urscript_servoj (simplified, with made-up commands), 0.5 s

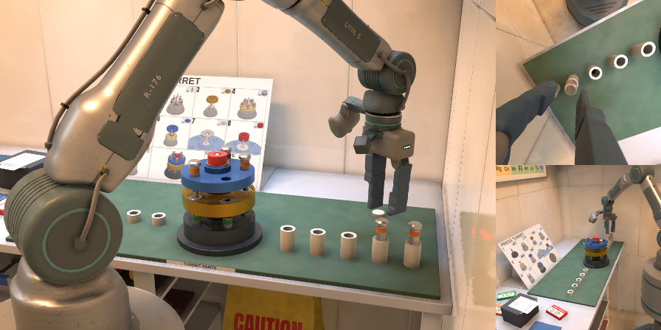R joints 24 32 93 0 54 2, 560 -240 126, 0 0 -100, 43 90 0, 37. Torso joints 44. Base. Camera -405 -563 556, 80 50 -34, 53 -85 -1
servoj([0.4235, 0.5661, 1.6252, -0.0050, 0.9478, 0.0265])
rq_move(150)
set_torso([0.044])
set_base([0.000, 0.000, 0.0000])

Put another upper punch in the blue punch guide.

servoj([0.4254, 0.6034, 1.6587, -0.0001, 0.8724, 0.0394])
